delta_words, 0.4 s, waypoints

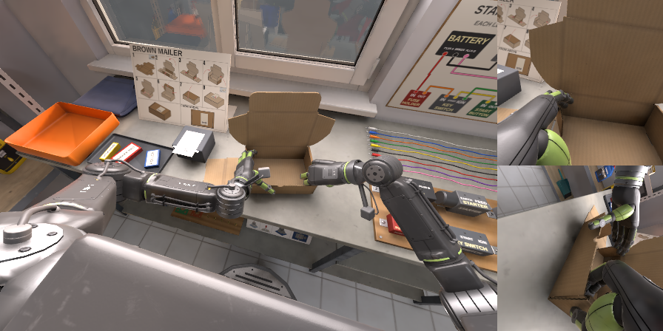R 218 550 328, 7 90 42, -99 2 12, 4, tips 16 39 121, 22 57 123, 6 59 123, -10 42 57, -21 41 52. L 52 530 355, 63 71 32, 36 10 -93, 96, tips 15 31 111, 21 -124 112, 5 -125 113, -14 -126 109, -29 -119 91. Base. Head 16 54. Camera 594, 0 81 58, 100 0 0

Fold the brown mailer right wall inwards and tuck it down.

R left 2 up 3 tipaway 2 tipleft 14 close 4t504531484i498487495m500486494r499501499l500501499 L right 1 down 1 near 1 tipaway 0t500499501i500500500m495502500r504506503l500498498 B500500500
